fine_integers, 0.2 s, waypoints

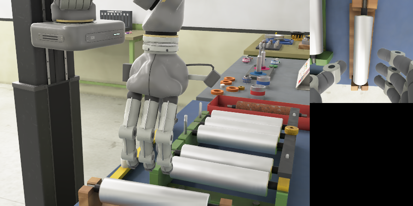R 666 -431 975, 1 -7 -100, 27 -96 7, 56, tips 0 -41 176, 30 39 178, 0 39 178, -30 39 178. Base. Camera 995 -951 1248, -52 81 -29, 84 54 1
66623,-43116,97459,30411,4189,32,5615,0,-4093,17586,3034,3851,17806,0,3852,17788,-3034,3853,17789,0,0,0

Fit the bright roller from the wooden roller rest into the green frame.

66765,-43889,95838,30343,4162,96,5637,0,-4086,17599,3034,3869,17804,0,3869,17786,-3034,3871,17787,14,0,3
